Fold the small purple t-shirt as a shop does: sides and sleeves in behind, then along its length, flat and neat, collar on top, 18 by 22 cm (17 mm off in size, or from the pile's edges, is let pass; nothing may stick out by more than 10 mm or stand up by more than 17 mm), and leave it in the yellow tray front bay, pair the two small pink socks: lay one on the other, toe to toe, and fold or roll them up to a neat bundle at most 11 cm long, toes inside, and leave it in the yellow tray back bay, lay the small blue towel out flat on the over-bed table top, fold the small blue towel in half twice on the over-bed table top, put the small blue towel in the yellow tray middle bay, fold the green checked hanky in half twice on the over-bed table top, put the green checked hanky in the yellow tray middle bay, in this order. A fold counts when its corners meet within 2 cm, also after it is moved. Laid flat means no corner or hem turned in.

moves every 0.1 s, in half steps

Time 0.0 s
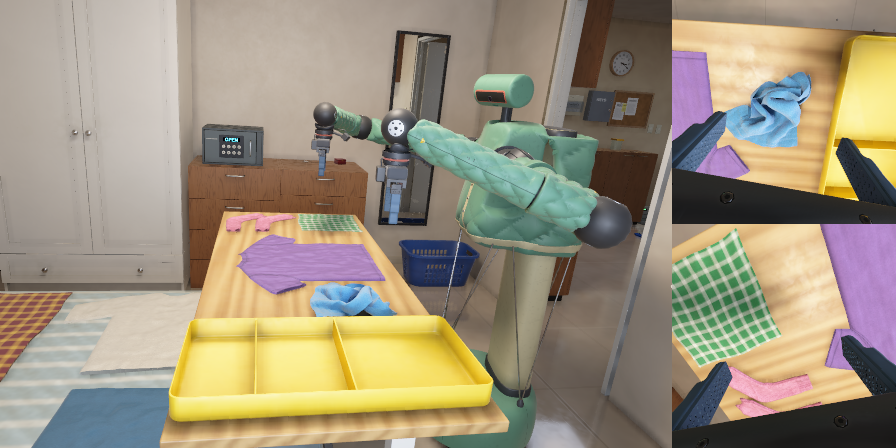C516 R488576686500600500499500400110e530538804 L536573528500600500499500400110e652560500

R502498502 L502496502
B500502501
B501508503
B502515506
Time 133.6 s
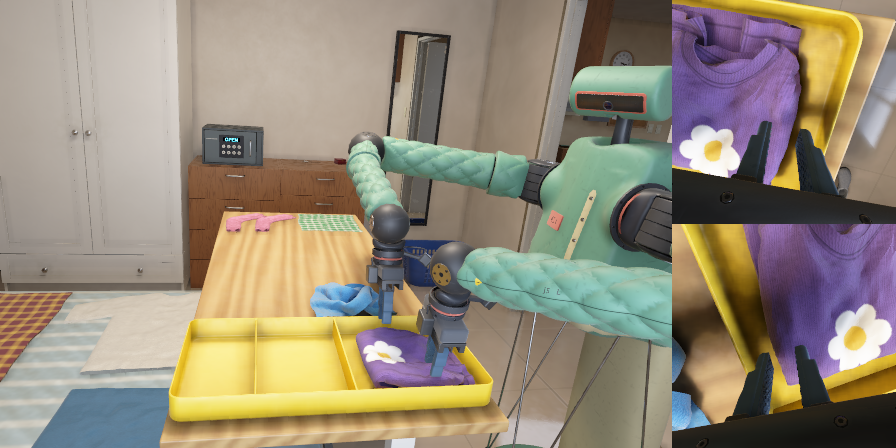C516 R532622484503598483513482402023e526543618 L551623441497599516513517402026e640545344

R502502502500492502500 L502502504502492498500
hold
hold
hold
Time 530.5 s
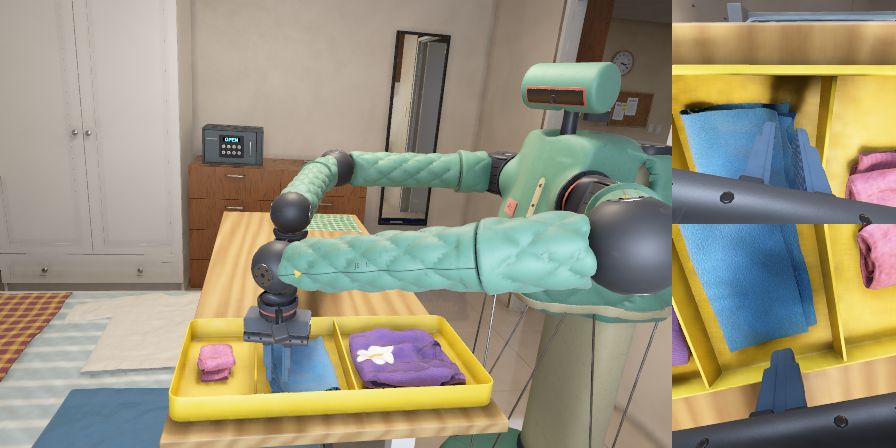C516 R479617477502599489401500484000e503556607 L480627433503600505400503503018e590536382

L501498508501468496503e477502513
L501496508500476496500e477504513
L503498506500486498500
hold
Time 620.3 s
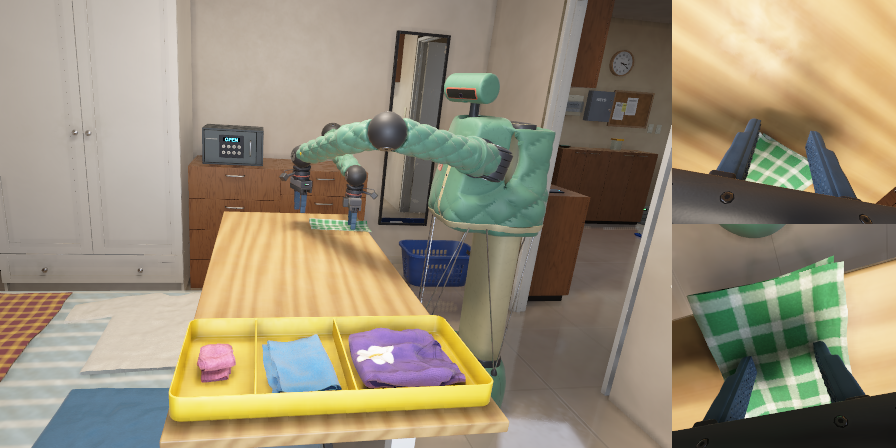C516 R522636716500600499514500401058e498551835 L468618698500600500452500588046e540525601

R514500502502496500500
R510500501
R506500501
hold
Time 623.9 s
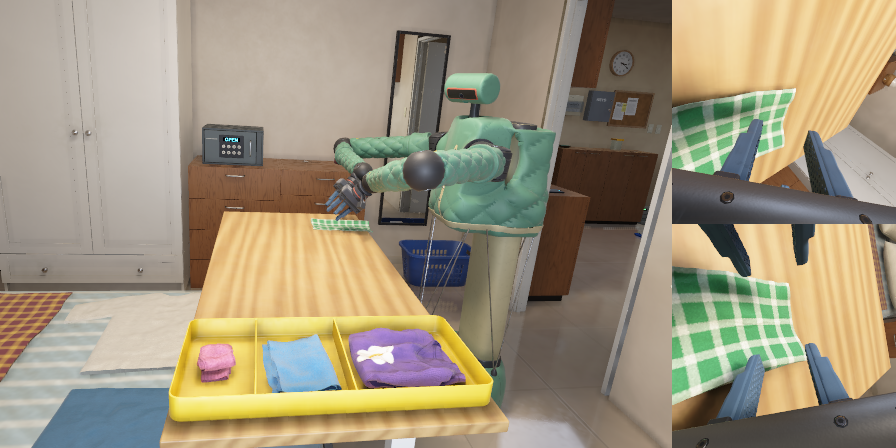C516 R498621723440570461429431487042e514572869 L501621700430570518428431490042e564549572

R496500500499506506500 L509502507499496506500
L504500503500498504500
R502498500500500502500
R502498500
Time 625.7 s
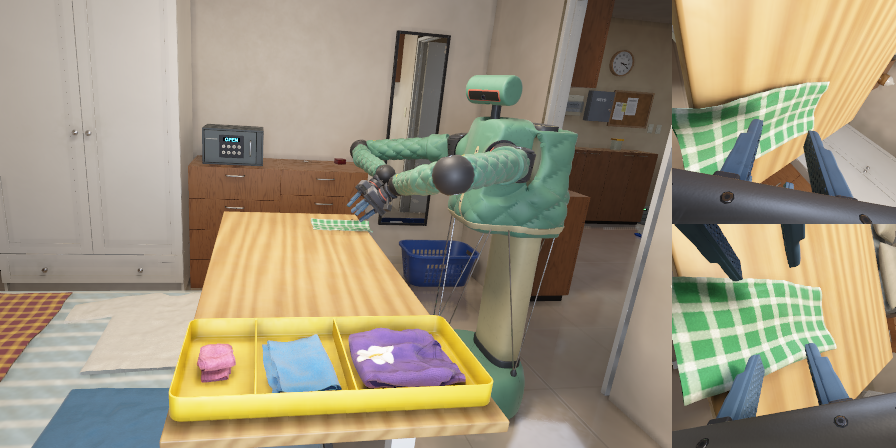C516 R524621725437568462430429489042e536573869 L528621703428568517430429489042e586551574

B441506500
B446505500
B455504500
B466503500
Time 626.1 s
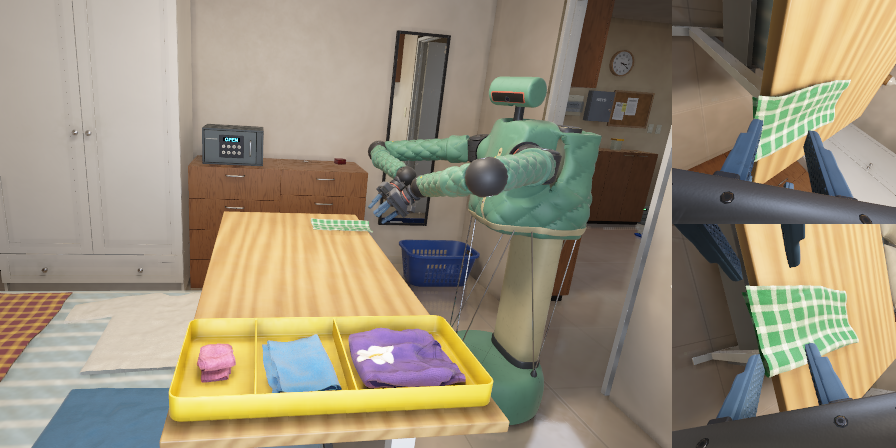C516 R546621726437568462430429489042e559573870 L549621704428568517430429489042e609551576

B482501500
hold
hold
R500498502
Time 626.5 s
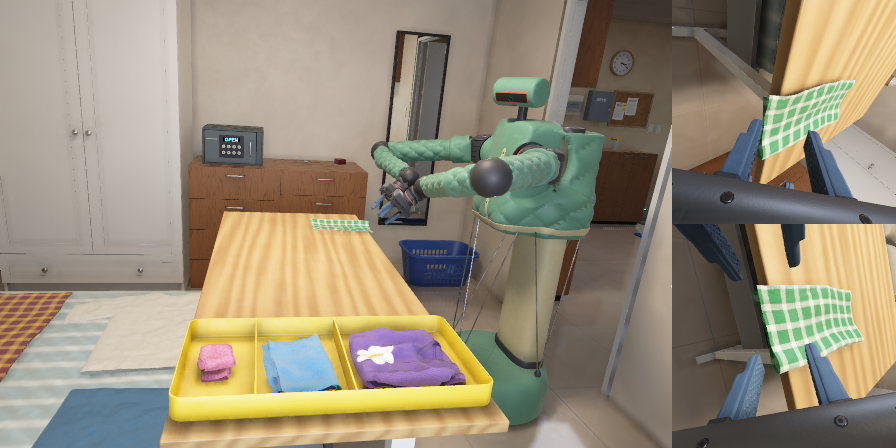C516 R547622726438569462430430489042e564573871 L551623704429568517430430489042e613551576

hold
hold
hold
hold
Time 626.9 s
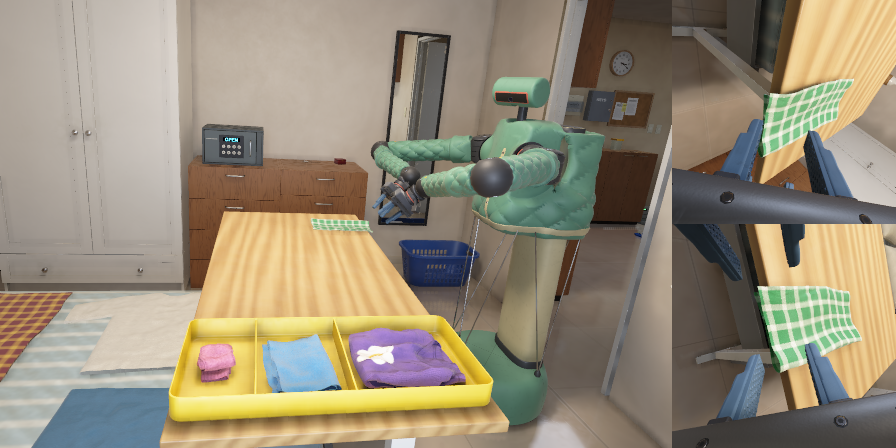C516 R548621726437568462430429489042e564573871 L552621704428568517430429489042e614551576

hold
hold
hold
R502498502500500500508 L502500502500500500508
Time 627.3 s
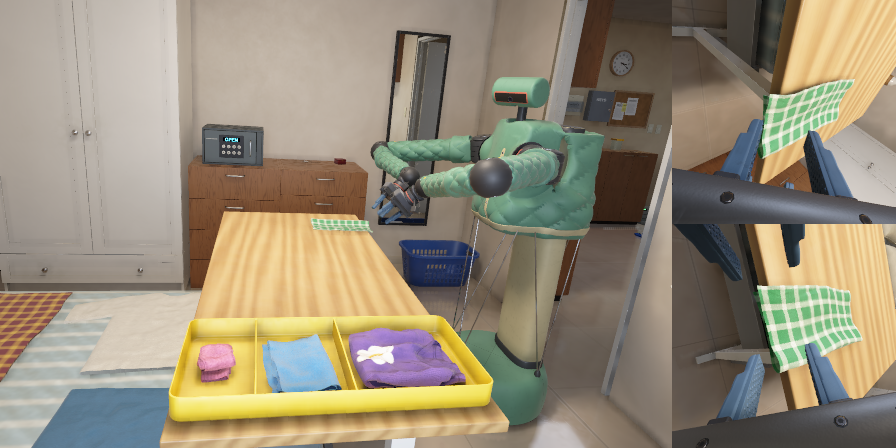C516 R548622726438568462430430489042e564573871 L551622704429568517430429489042e613551576

R499502504 L499502504
R495510509 L495510509
R491516511498500500500 L491516511500502502500
R487522512 L487524512502502502500
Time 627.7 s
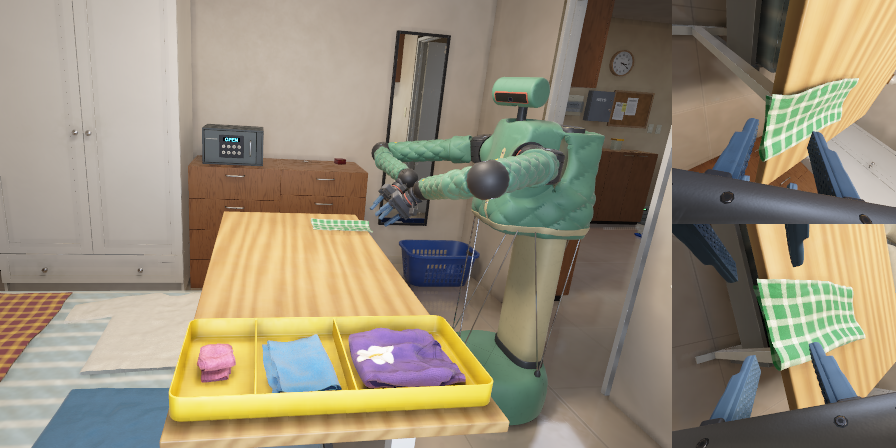C516 R546625728438568462430430489050e565575873 L550625706428568517430429489050e612553578

R483526512498498500500 L483528512
R483528506 L483532510
R482530502 L483532506
R482530498e499514494 L480532502e490516513
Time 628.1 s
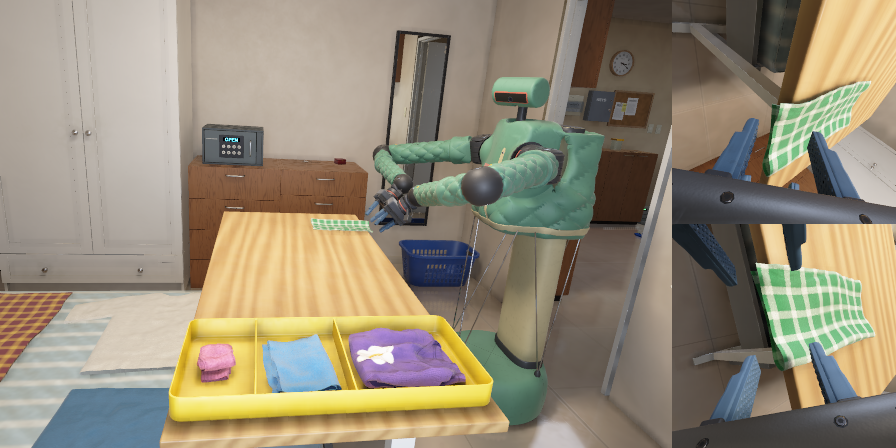C516 R542632729438568461430429489050e567578875 L545633708428568518430429489050e609558580

R479528497e497508492 L478528501
R479518497 L480520499
R479508497 L481510496
R486500498 L486502498
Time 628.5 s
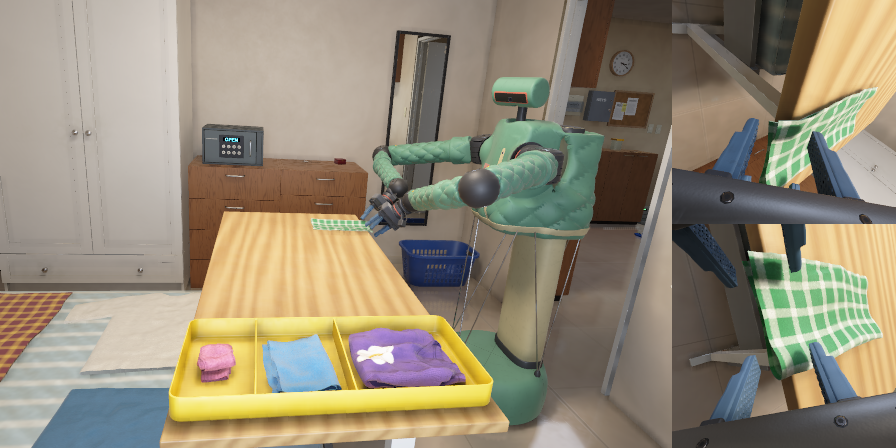C516 R537636728438568461430429489050e567579874 L540637707428567518430429489050e608560581

R492496499 L492498499
R498496500 L498498500
hold
R502498500
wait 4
L502496500
hold
hold
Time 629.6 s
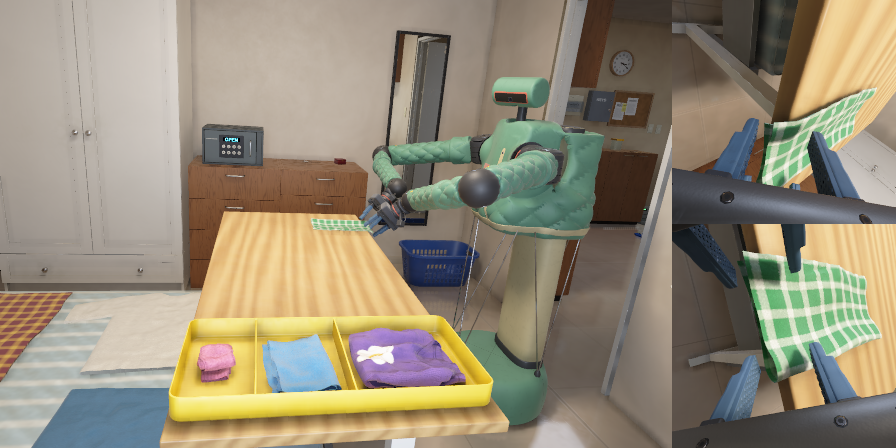C516 R536635728438568461430429489050e567579874 L540637707428567518430429489050e608560581

L502498500
hold
R500498500500500500492 L502498500500500500486
R498498500
R496496499 L502496500
R496492499 L500492500
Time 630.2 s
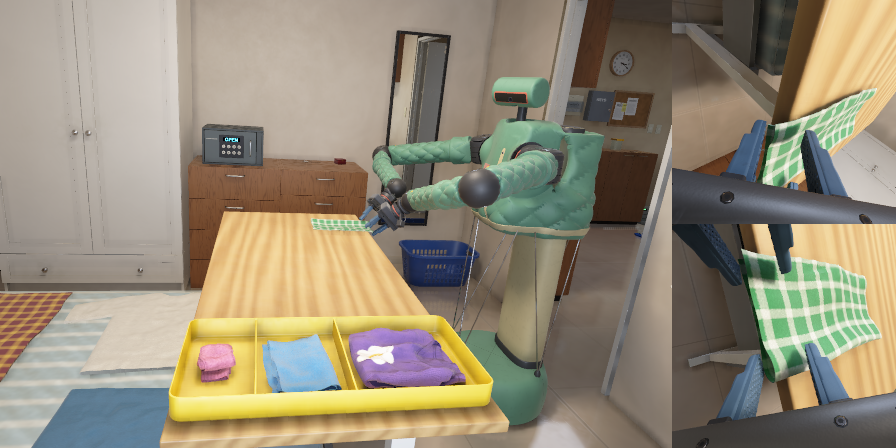C516 R535635728438568461430429489042e567579874 L540637707428568518430429489036e608560581

R498490500 L500488500
R498488500 L500486500
R500488500 L500486500
R500488500 L498486500
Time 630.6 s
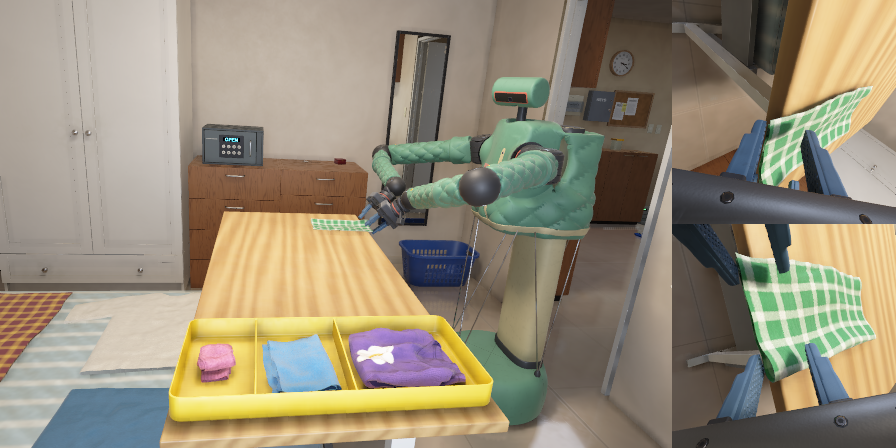C516 R534634728438568461430430489042e567578874 L539635707428567518430429489036e608559581

R498490500 L496488500
R496490499 L494490499
R494492499 L492492499
R494494499 L492492499
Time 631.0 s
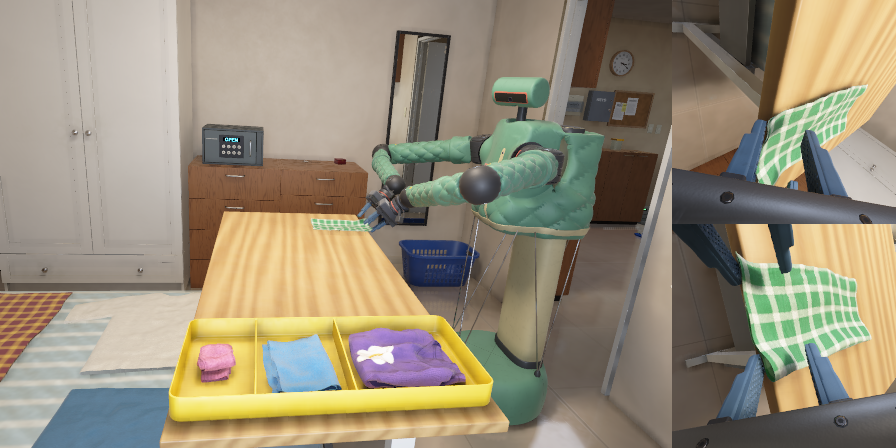C516 R533632728438568461430430489042e566577874 L538633706428567518430429489036e608557581

R492494499 L492490499
R492492499 L492490499
R494492499 L494494499
L498496500e495496505
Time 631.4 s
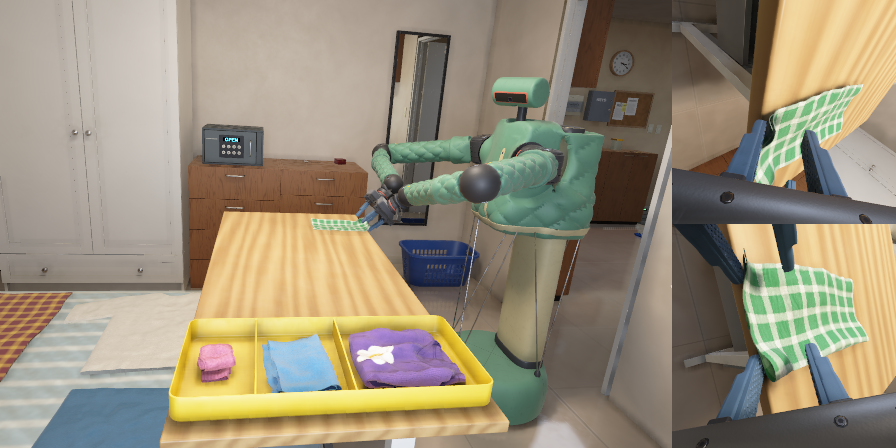C516 R531631727438568461430430489042e566576874 L535632706429568518430429489036e608556581

Le495496505
hold
hold
hold
R502498500500500500494 L502498500500500500494
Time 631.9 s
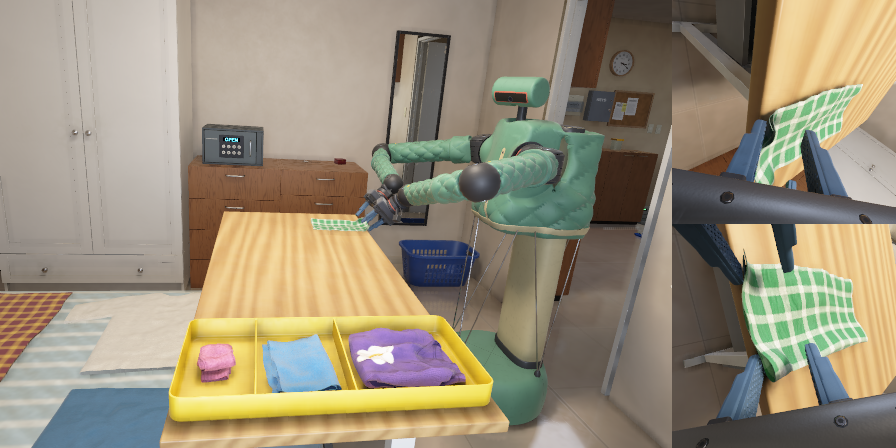C516 R531631727438568461430430489042e566576873 L535632706428568518430429489036e608556581

hold
R502498502500500500494 L502498502500500500494
R502496502500500502494 L502496502500500500494
hold
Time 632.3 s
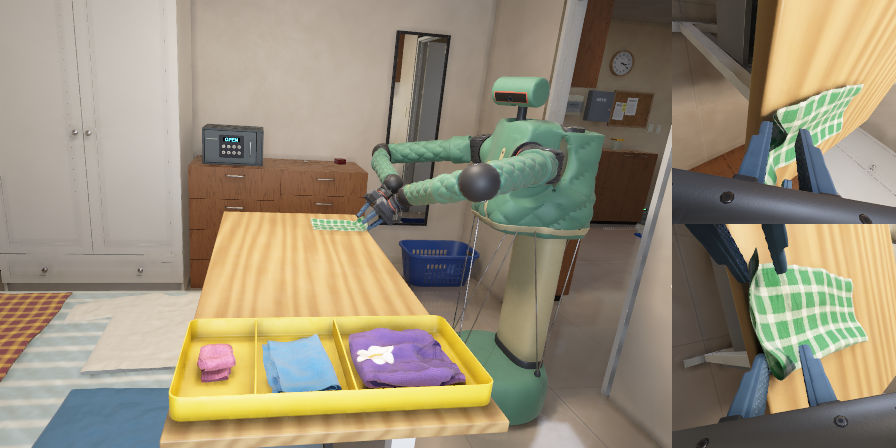C516 R531631728438568461430429489030e566576874 L535632706429568518430429489024e608556581

R502498500500500500494 L502496500500500500494
L502498500
R502498500500500500494 L502498500500500500494
hold
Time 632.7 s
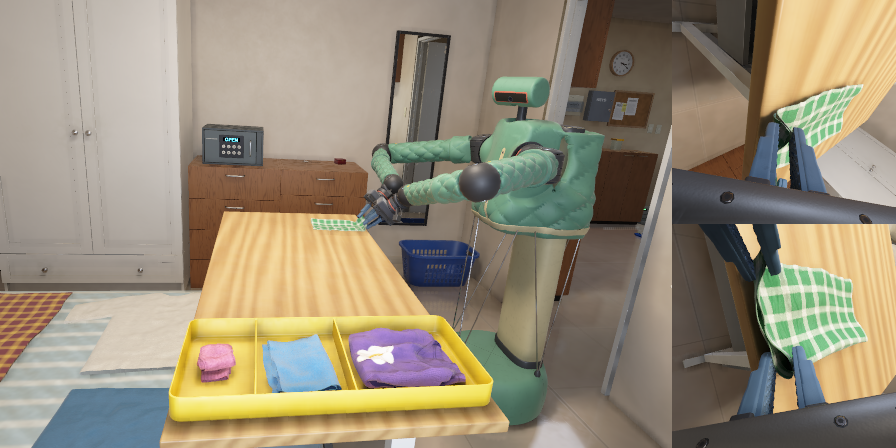C516 R531631727438568461430429489018e566576873 L535632706429568518430429489012e608556581

R502496500500500500494 L502498502500500500496
hold
R502498500500500500496 L502496500500500500497
L502496500
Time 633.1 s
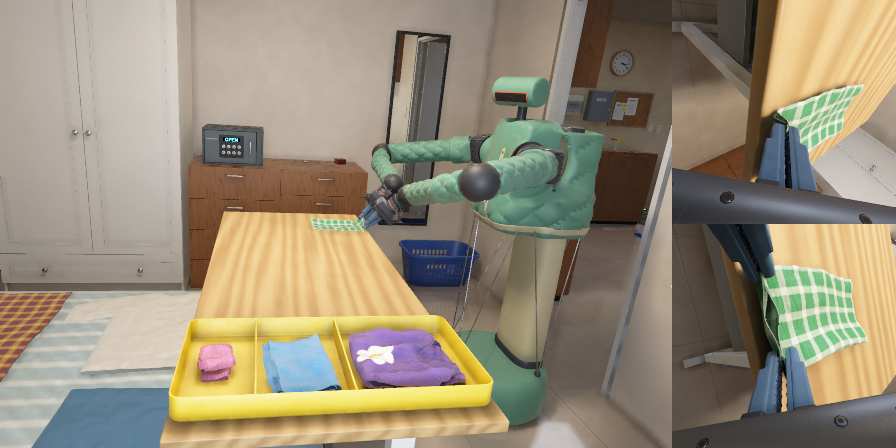C516 R531631727438568461430429489006e566576873 L535632706429568518430430489002e608556581

R502498502500500500497
hold
R502496500 L502498500500500500497
hold
R502498500
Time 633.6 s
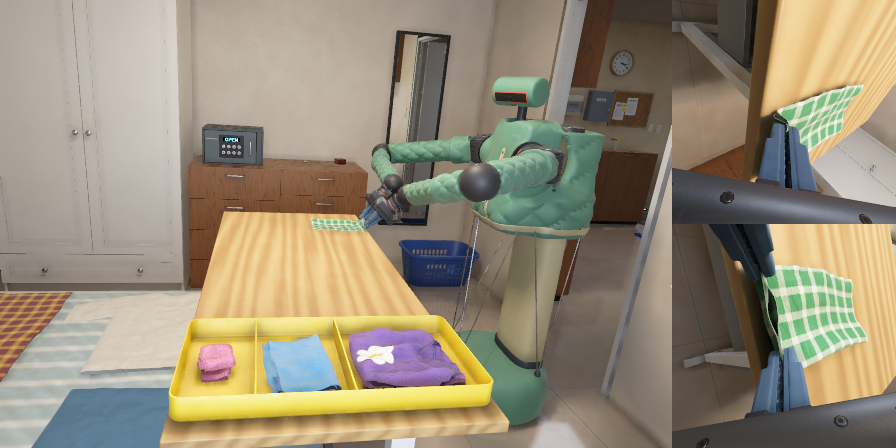C516 R531631727438568461430429489002e566576873 L535632706429568518430430489002e608556581

L502498502500500502504
hold
R502500502
R504500501 L504500500
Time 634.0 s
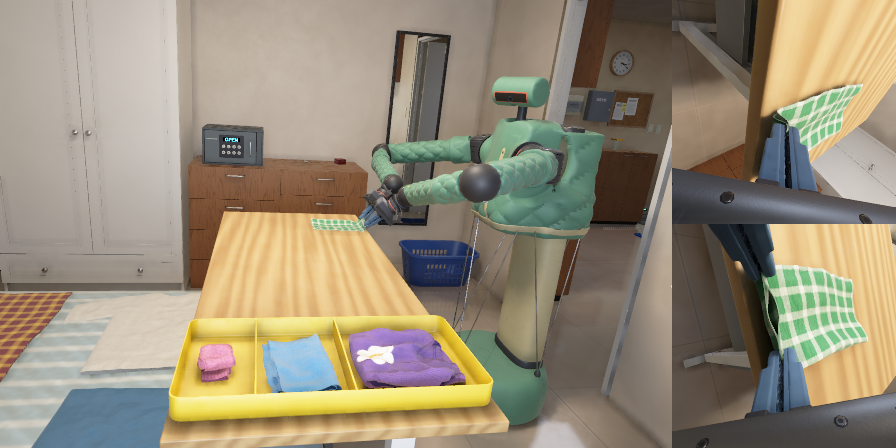C516 R531631727438568461430429489002e566577873 L535632706428567518430429489002e608556581

hold
hold
R502498500 L502498502
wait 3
R502494500 L502492500500500498500
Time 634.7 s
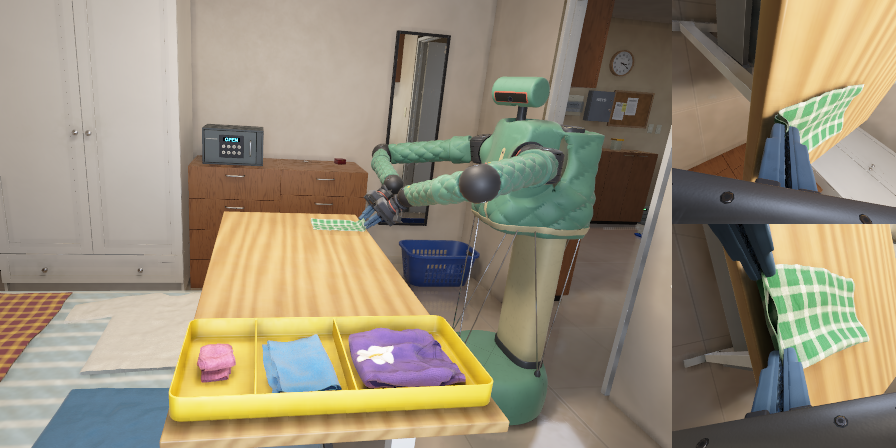C516 R531632728438568461430429489002e566577874 L536632706428567518430429488002e608556581

R502486500500500496500 L502486502500500496500
R500476502501500492500e494476497 L500476502501500492500
R498466502502500488500e491466495 L498466500500500488500
R496462500502500484500e491464495 L494462499502500484500
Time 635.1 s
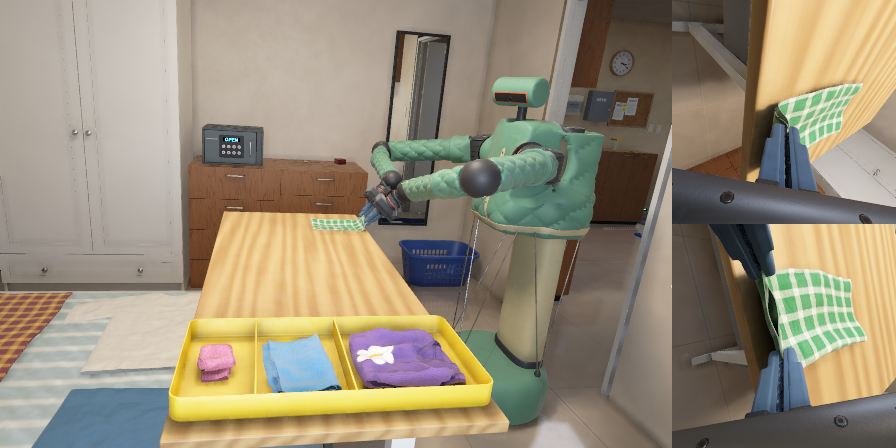C516 R531628728442572461426434488002e565572874 L535628706433571519426433488002e608551581

R494462501504500481500e491464495 L490462501504500481500
R490466501503500479500e491464491 L486464500503500479500
R486468498503500479500 L484466500503500477500
R482472498503500477500 L482472498503500477500
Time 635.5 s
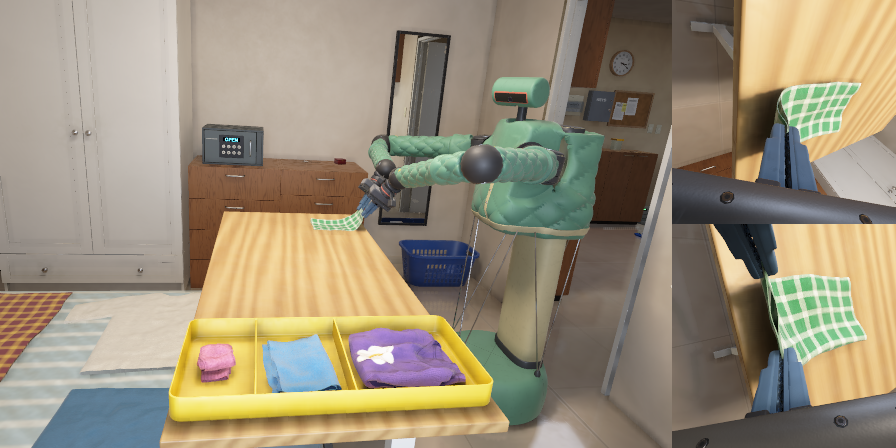C516 R528621728453580463417446487002e564564873 L532621706444580521417446487002e607542582

R480476499503500479500 L482476498503500479500e490468513
R478478499503500479500 L479478497503500479500e488470516
R479480497503500477500 L479480497503500479500
R479482497503500477500 L480484499503502477500
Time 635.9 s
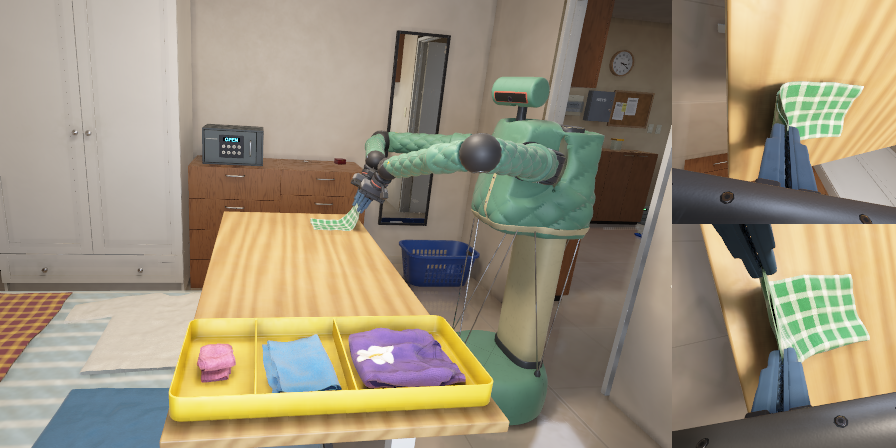C516 R524616727467588465409460486002e562559870 L527616705457588523410460485002e606535584

R478482499503500479500 L480484499503500477500
R478484499503500479500 L478484499503500479500
R480486499503500479500 L478486499503500479500
R478488499503500479500 L478486499503500479500
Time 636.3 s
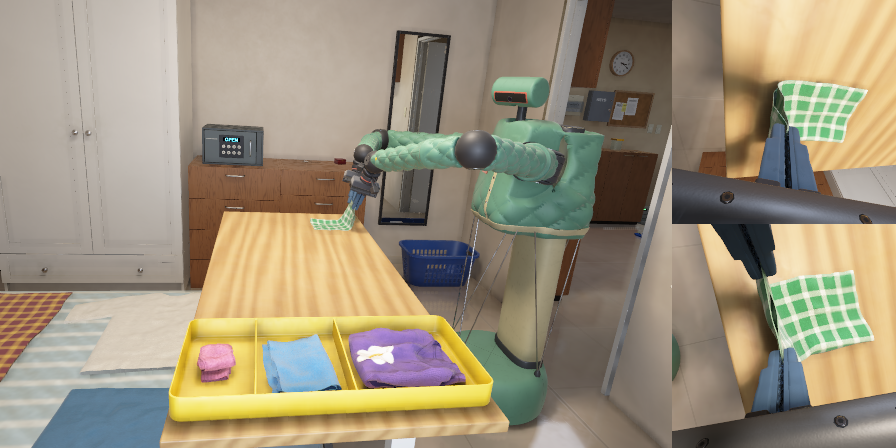C516 R518613727482593467404476485002e560556867 L522614705473593525404476485002e603533587

R478488499503500479500 L478488499503500479500
R476490499503500479500 L478490499503500479500
R476490499503500479500 L476490499503500479500e471514528
R480492501504500483500 L480494501502500482500e473508528
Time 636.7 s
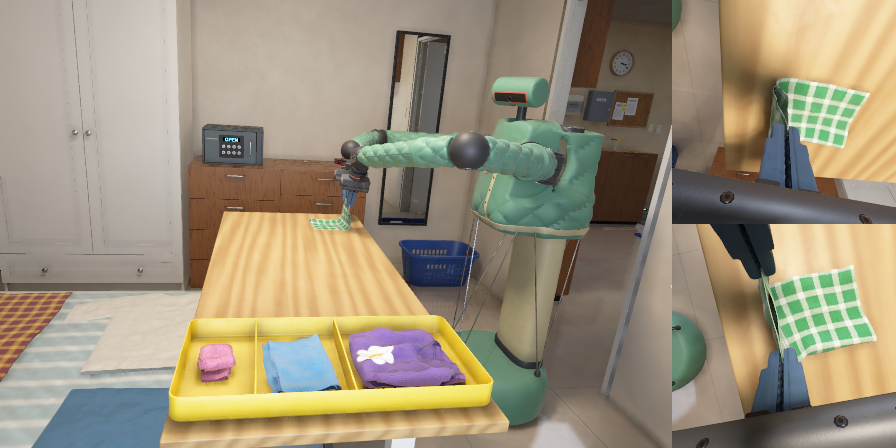C516 R513612726497595470402492485002e558556862 L516612705488595528402492484002e599534591

R484494500502500488500 L484496500502500486500
R490496499501500492500 L490496499501500492500
R496496500501500494500 L496496500500500496500
R500496500 L500496500500500498500
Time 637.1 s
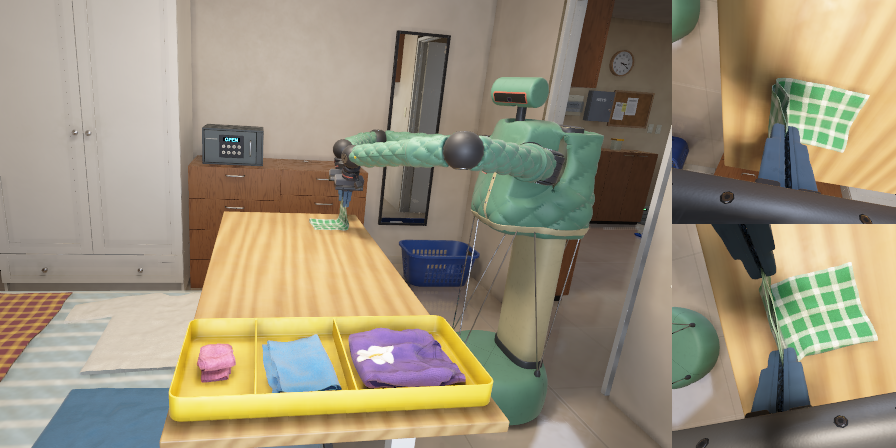C516 R510612726504596471401500484002e556557859 L513612705495596529401499484002e597535594

hold
hold
hold
R500498500500500498500 L500498500500500498500
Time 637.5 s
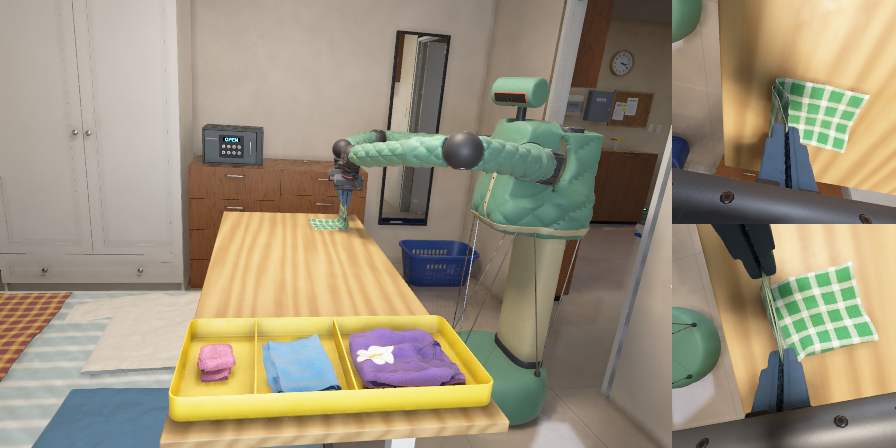C516 R509611726505596471401500485002e556557859 L513612705496596529401500484002e597535594

R496500500 L498500500
R492502499501500494500 L494502501501500494500
R490504499503498490500 L492502499503498490500
R486506498502498486500 L486506498502498488500
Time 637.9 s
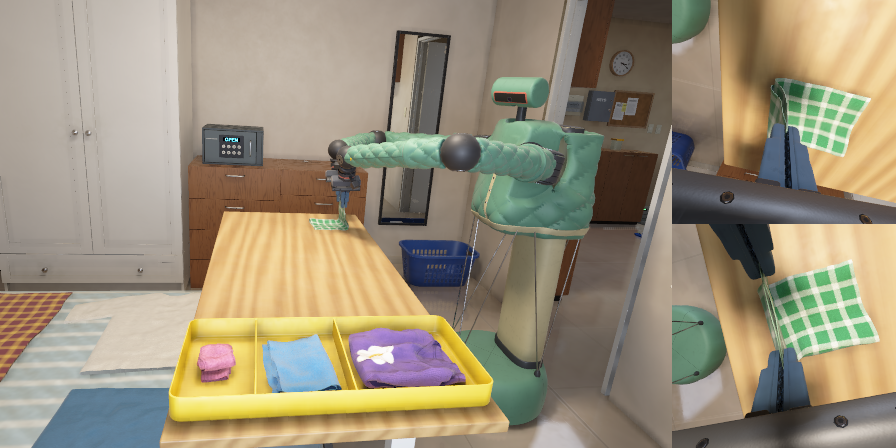C516 R507613726511595472402506484002e555558857 L511613704501595530402506484002e595536595

R479510497502498484500 L481510496502498486500
R477512497504498483500 L480512499502498484500
R477512497504498485500e485510458 L482512498504498481500
R479512497504498485500 L482512498504498483500
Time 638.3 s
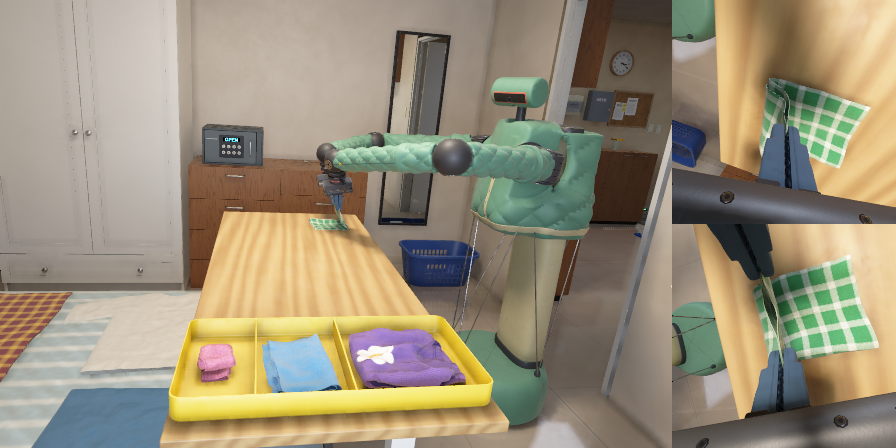C516 R502616725523594475403519483002e553560850 L506616704513594532404520483002e591541600

R478512499504498483500 L480512499502498484500
R477512497502498484500 L480512499502498484500e469524540
R475514497502498484500 L477516497504498483500
R475518497504498483500 L478518499504498483500
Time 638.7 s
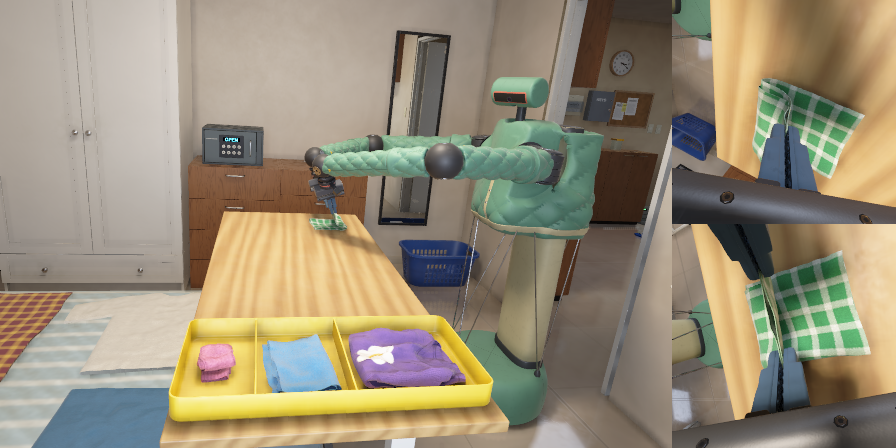C516 R496620725536591477407532482002e550562842 L501620703525590535407532482002e586545605

R475518497504498483500 L477520497502498484500
R475518497504498483500 L475518497502498484500
R476518499504498483500 L478520499504498483500
R475522497504498483500 L478522499504498483500
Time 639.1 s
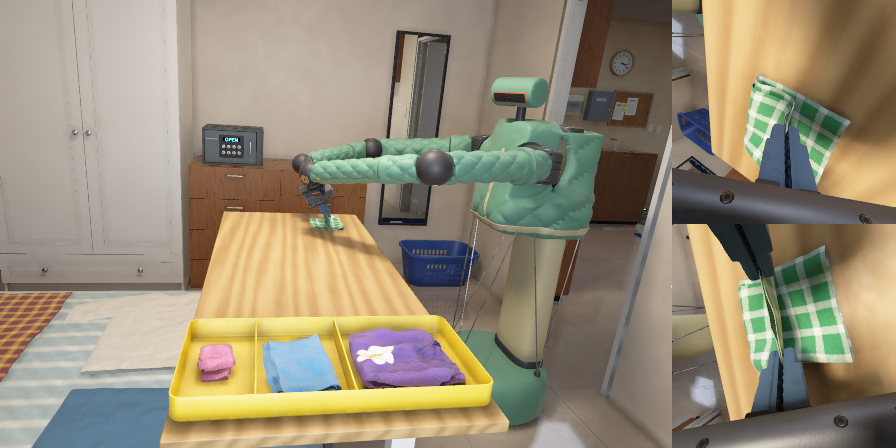C516 R490624724548586480412545481002e548566832 L496625703536586538412544482002e582551613

R473522497504498483500 L477524497504496483500
R478520499504498487500 L480520499502498486500
R484514498503498490500 L484516500501498490500
R490506501 L490508501501498494500e479522543
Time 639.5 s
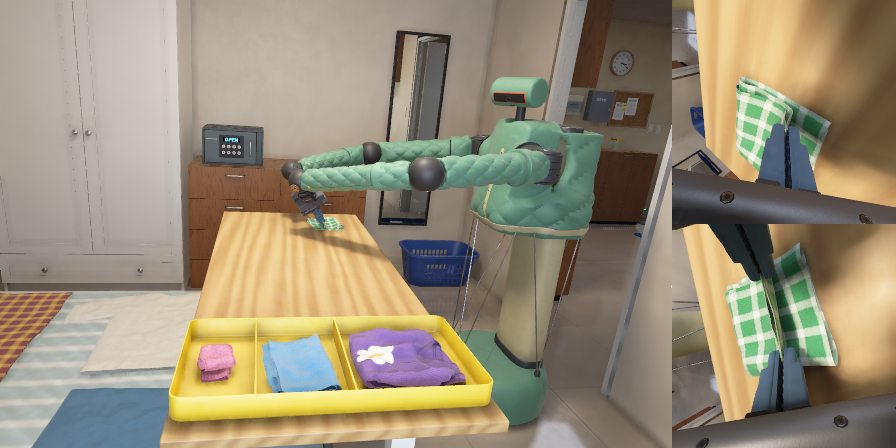C516 R485629723556581483418553481002e546569822 L491630703543581540418553481002e577557620

R496502500501500496500 L496502499501500496500
R498500502
L502500500
R502498500
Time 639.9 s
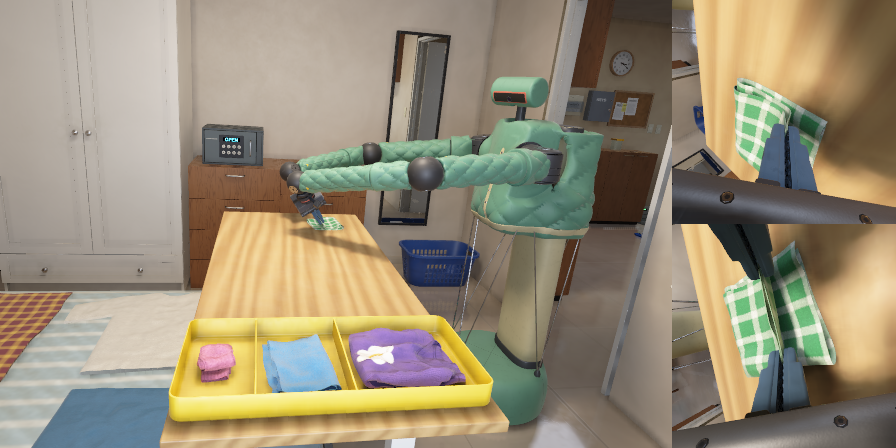C516 R485630724557580483418555482002e546570820 L490630702544580540418554482002e577558621

hold
hold
R500498500500498500500 L502498500500498500500
R498498500
R496500497500496498500 L500500498500496498500
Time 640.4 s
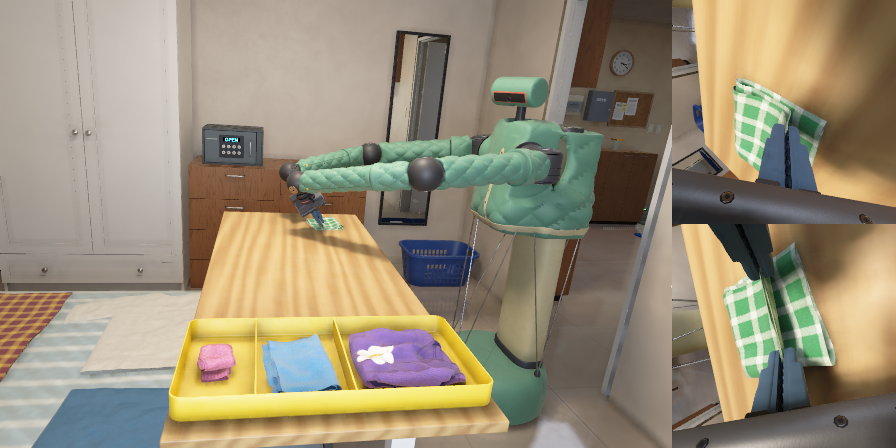C516 R484630723558580484418555481002e546570819 L490630702544580541418555481002e577558621

R492502497501494496500 L498502498500494496500
R489504495501492496500 L498504498500492496500
R489504495502494498500 L500504498502494498500
R494502497502494500500 L500502498502496498500
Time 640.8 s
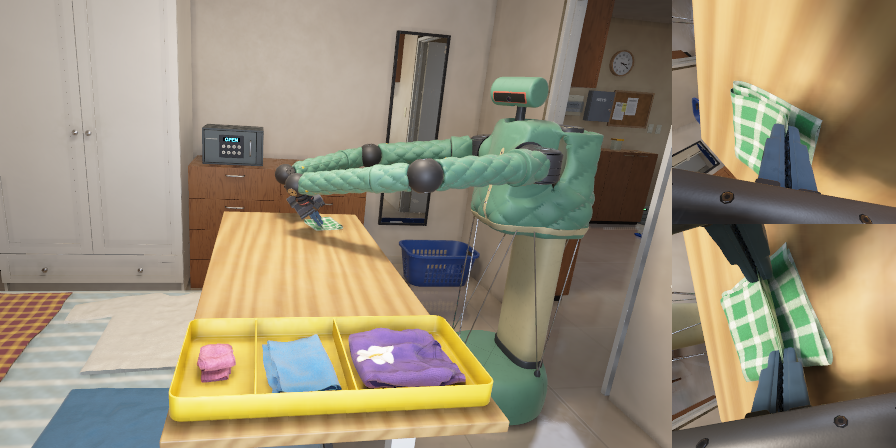C516 R481631722561578487421557477002e545571811 L489632702544579543421557477002e577560621

R496500499 L500500500
L502498500500498500500
hold
hold
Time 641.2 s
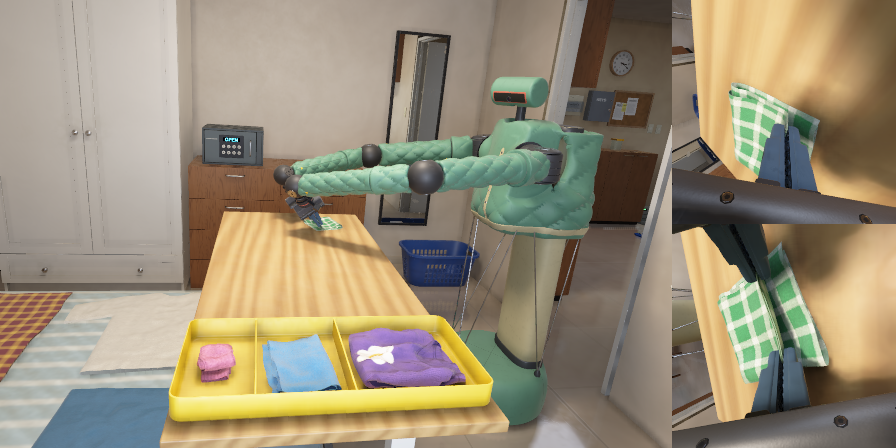C516 R481632722561579489421557476002e545571809 L489632701544578544422557476002e577560621

hold
L502496502498500500518
hold
hold
hold
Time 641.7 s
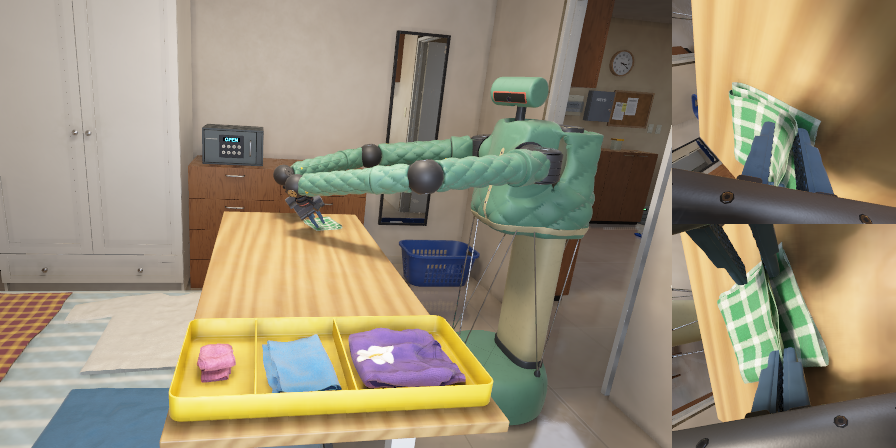C516 R480632722561579488421557477002e545571809 L489632701544579544422557476020e577560621

hold
L502496500
L500494498
L498490496
L498486496
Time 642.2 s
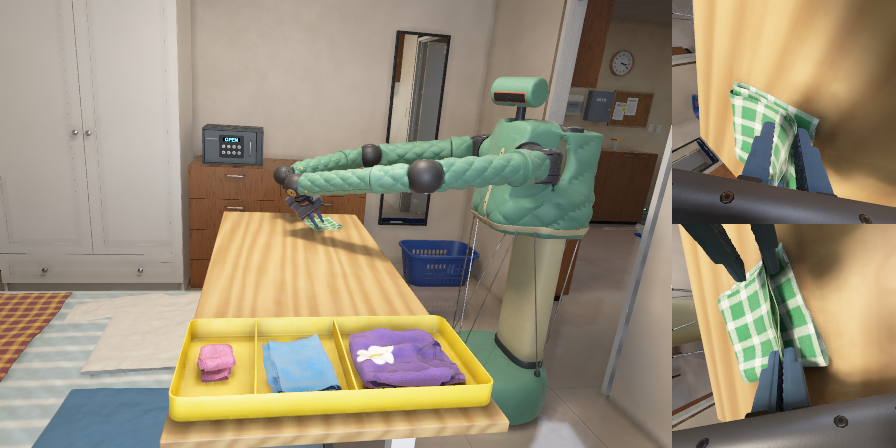C516 R480632722561579488421557477002e545571809 L488631701544579544422557476020e577560621

L495482493
L491478489
L489474489
L491474489e482504533
